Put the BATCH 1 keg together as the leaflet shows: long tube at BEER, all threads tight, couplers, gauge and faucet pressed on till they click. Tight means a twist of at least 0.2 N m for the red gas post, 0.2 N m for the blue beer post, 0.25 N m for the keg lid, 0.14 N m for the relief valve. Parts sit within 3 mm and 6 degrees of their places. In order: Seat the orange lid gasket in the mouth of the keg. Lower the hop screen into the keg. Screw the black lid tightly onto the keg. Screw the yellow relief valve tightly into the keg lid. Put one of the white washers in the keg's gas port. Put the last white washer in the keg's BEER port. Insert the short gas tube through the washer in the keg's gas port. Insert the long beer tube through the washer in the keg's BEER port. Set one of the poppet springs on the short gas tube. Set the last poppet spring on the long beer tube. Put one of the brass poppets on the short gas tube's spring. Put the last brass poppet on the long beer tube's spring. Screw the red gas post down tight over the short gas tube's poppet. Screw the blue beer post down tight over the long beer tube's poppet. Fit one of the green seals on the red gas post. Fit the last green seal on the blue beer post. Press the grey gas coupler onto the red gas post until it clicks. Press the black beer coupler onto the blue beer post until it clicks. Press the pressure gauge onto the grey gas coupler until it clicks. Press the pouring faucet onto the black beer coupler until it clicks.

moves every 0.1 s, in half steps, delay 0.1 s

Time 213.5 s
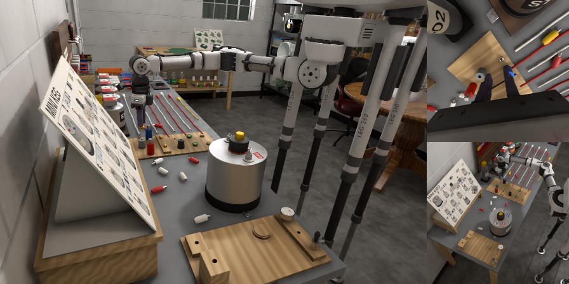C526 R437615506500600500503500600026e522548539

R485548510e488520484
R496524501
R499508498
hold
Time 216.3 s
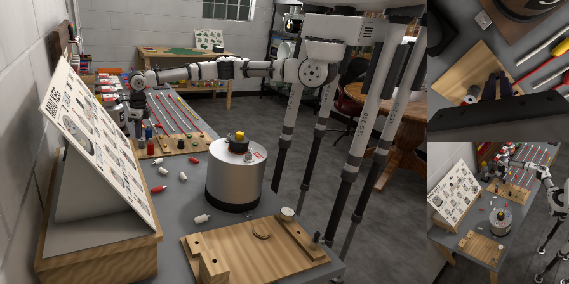C526 R434628508500600500505500600010e520557535

R524416482500506500500
R539408469500510500500
R551414461499512498500
R560422450499512498500
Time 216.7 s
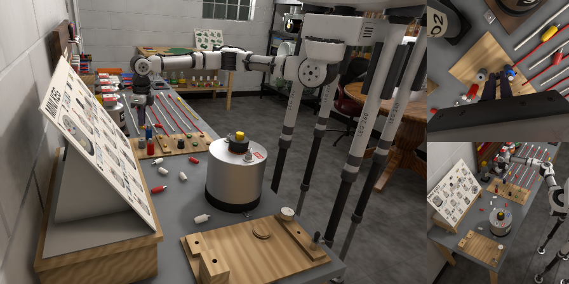C526 R440611504499600500510500600010e522548540

R568430444500510497500
R575438440500510497500e517464520
R578446438499510498500e519460518
R580452436499510498500
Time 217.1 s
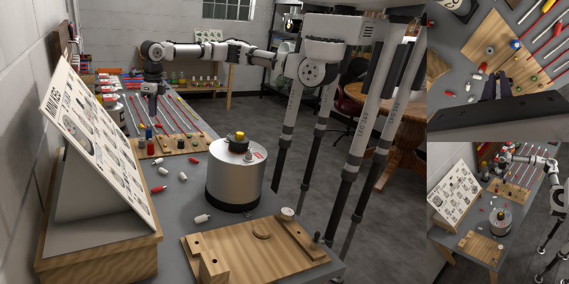C526 R454597492500600500517500599010e527541545

R581460432499510498500
R581460432499510498500
R583466434499510498500e503476500
R584468432500510497500e498474494
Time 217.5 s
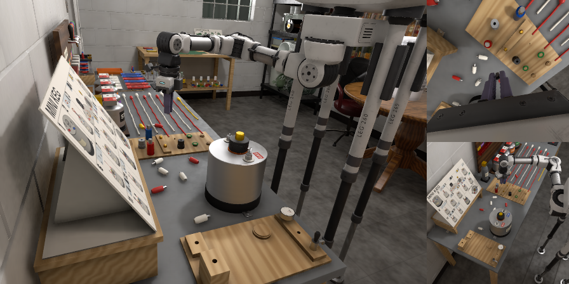C526 R470588479499600500524500597010e529536547

R584472430500510497500e492476488
R586478428499510498500e490482485
R586480428499510498500e487480482
R587482430499510498500e483482478
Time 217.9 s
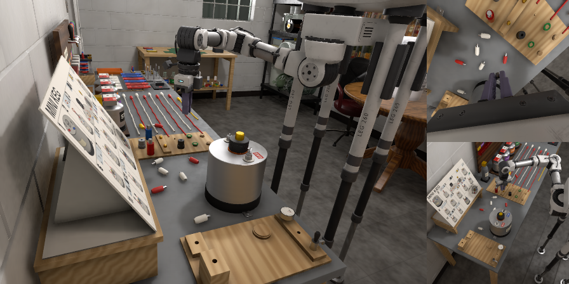C526 R489582463500600500532500595010e528530545

R587486430499510498500e478482469
R586492431499512498500e476480463
R586496431499512498500
R581502432499514498500
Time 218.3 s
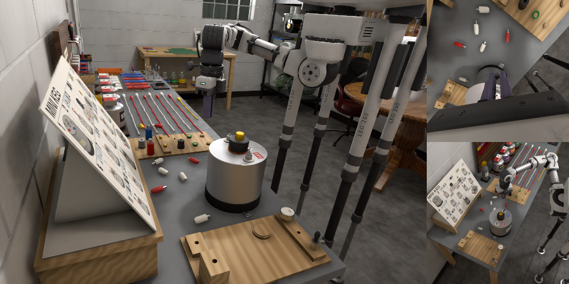C526 R507579448499600500539500592010e523526538

R575510437500514497500
R556520454500512497500
R533522474
R513514491
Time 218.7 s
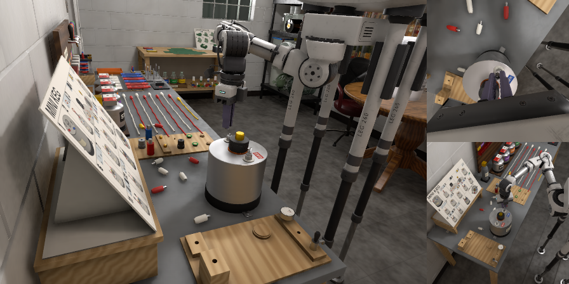C526 R519583439500600500546500589010e518525529

hold
hold
hold
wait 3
R503506500
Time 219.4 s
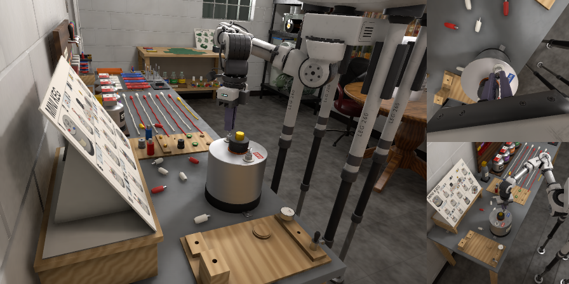C526 R519583438501600500546500589010e518525529

R506510500
R506510500e501496502
R503508500
R500508500
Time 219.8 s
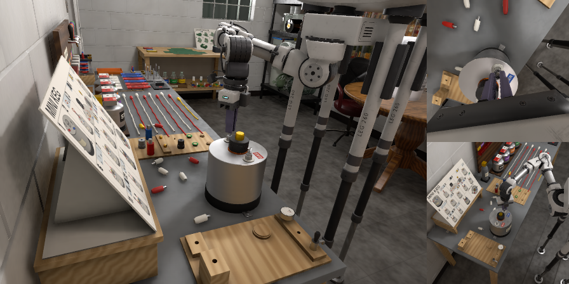C526 R520585438501600500546500589010e517525529

R500508500
hold
hold
hold
R500504500
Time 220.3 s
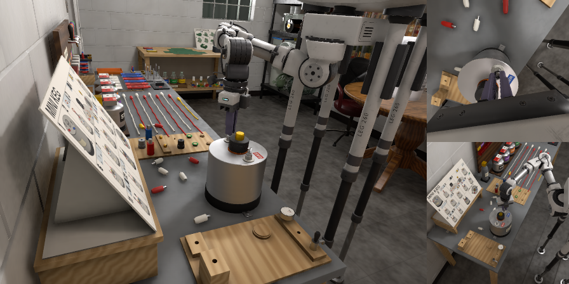C526 R520586438501600500546500589010e517526529

R500506500
hold
R500504500
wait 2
R500502500500500500510
R500500500
hold
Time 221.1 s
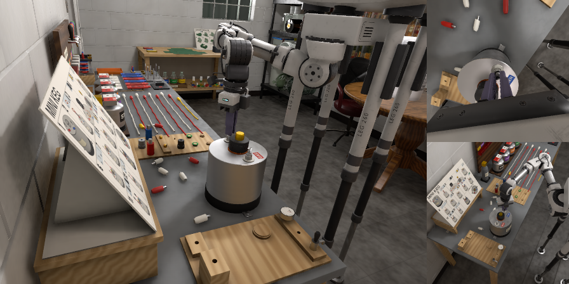C526 R520586438500600500546500589010e517526529

hold
hold
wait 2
R500486500
R497474503
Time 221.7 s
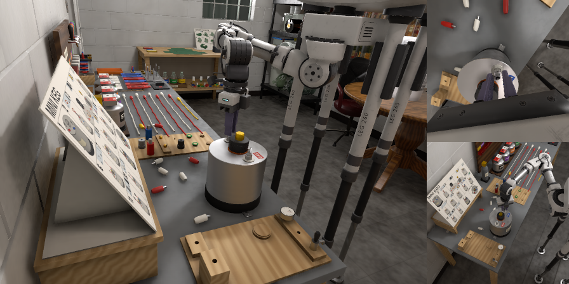C526 R520586438500600500546500589020e517526529

R483476514
R467490532501500502508
R448512550
R435528562e531522555
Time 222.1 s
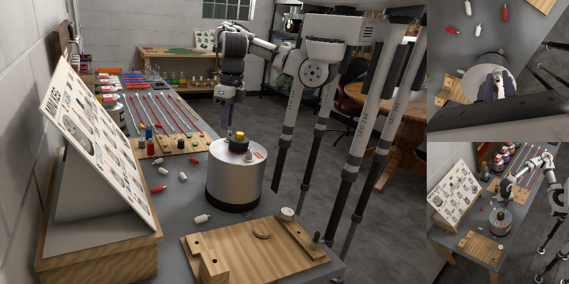C526 R514583444500600500546500589028e521526534

R427538568e533528553
R425542570e533528551
R427546568498500501500e531530542
R426548567
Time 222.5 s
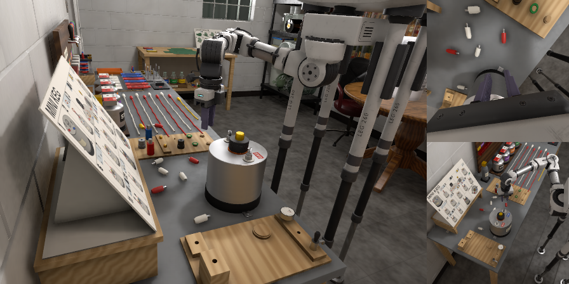C526 R501591457500600500546500589028e526531542

R426548567
R429550567
R430552566e516526518
R430554566e512522514
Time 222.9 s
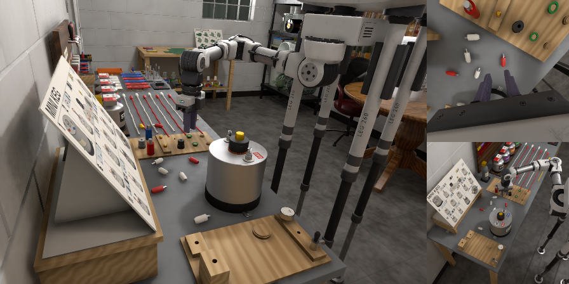C526 R486601471500600500546500589028e531538549

R429556564e509528511
R432560565e505530506
R438562559
R442558553
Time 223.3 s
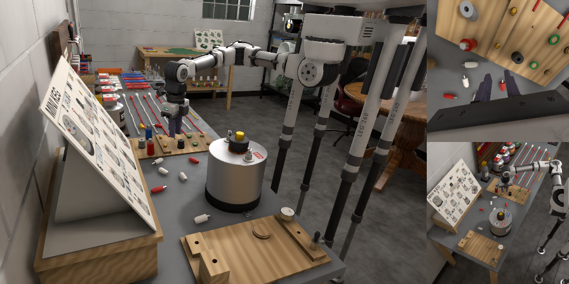C526 R472613484501600500546500589028e533543551

R459550535
R479538521
R491520508
hold
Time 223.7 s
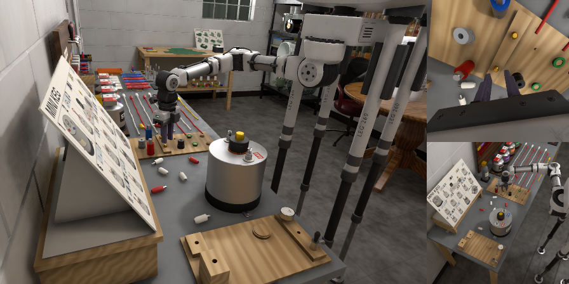C526 R465623491501600500546500589028e532549550

hold
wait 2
R494504500
R489508499
R490516498
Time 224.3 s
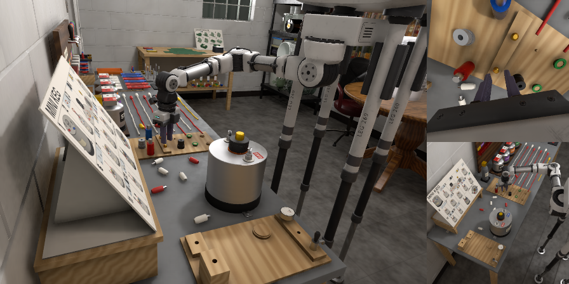C526 R465623491500600500546500589028e532550550

R496522498500500500497
R502522499e497504497
R500518500
R500510500500500500497
